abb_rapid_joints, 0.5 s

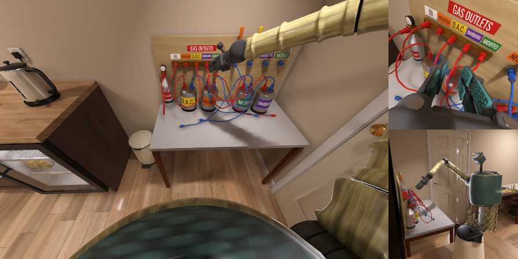R joints 142 37 31 104 68 20 70, 913 -222 386, 80 23 -56, 27 -96 0, 34. Torso joints 557. Base. Camera 130 -10 686, 69 -8 -72, -12 -99 0
MoveAbsJ [141.8,36.9,31.2,103.8,67.7,20.3,69.8], vmax, fine, tool0;
g_MoveTo 34.4;
Set_torso [557.3];
Set_base [0.0,0.0,0.0];

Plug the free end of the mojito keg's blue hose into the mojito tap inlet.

MoveAbsJ [149.0,32.4,19.8,112.9,78.2,-2.2,52.4], vmax, fine, tool0;
Set_base [0.1,0.0,0.0];
